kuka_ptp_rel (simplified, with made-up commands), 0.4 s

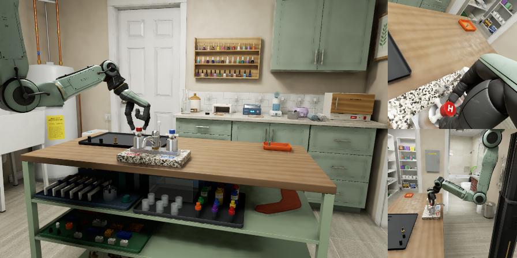R joints 7 -1 113 -24 -83 38, 532 -124 964, -1 0 -100, 66 -75 0, 16, tips 19 32 149, 20 80 150, 8 53 77, -14 50 69. Torso joints 796. Base. Camera -340 -804 1143, 89 42 -17, 43 -90 2

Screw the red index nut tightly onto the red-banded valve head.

PTP_REL {A1 9.35, A2 -1.71, A3 1.86, A4 20.82, A5 7.06, A6 -33.61}
GRIP(15.8)
SET_middle({middle_x -0.9, middle_y 0.0, middle_z 6.4})
SET_ring({ring_x 0.1, ring_y -1.6, ring_z 6.3})
